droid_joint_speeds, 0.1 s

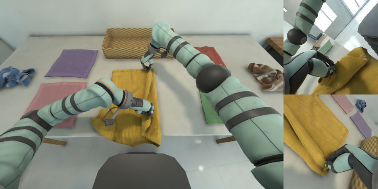R joints 88 19 -46 40 107 -100 -26, 644 -44 25, 0 -30 -95, 0 95 -30, 0, tips 16 37 103, 18 48 106, 4 40 102. L joints 52 39 -44 131 88 -75 14, 352 -22 59, 1 -24 -97, 0 97 -24, 0, tips 15 -43 101, 19 -49 106, 4 -38 102. Torso joints 154. Base. Head 0 45. Camera 200 1 468, 51 0 -86, 0 -100 0

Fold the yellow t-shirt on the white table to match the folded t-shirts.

[0.01, 0.03, 0.00, 0.06, 0.01, -0.03, 0.05, 1.00, 0.000, 0.000, 0.000, 0.000, 0.000, 0.000, 0.000, 0.000, 0.000, 0.48, -0.12, -0.04, 0.00, 0.22, -0.42, 0.57, 1.00, 0.000, 0.000, 0.000, 0.000, 0.000, 0.000, 0.000, 0.000, 0.000, -0.007, 0.000, 0.000, 0.00, 0.00, 0.00]
